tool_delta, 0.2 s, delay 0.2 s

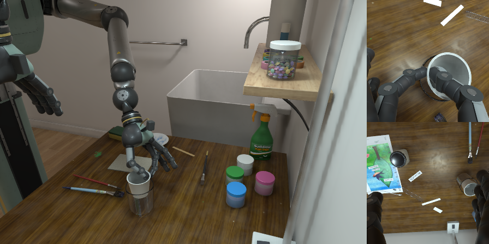R -318 211 431, 0 100 0, 31 0 95, 126, tips 0 -75 145, 23 74 147, 0 74 147, -23 74 147. L -108 449 576, 31 75 -59, -78 -16 -61, 0, tips 0 9 145, 23 -79 144, 0 -7 146, -23 -79 145. Camera 567, -1 45 89, 100 1 0

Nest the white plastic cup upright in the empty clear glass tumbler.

R500500500500500500500 L496499505500500500500t500491496i500500500m500515493r500500500
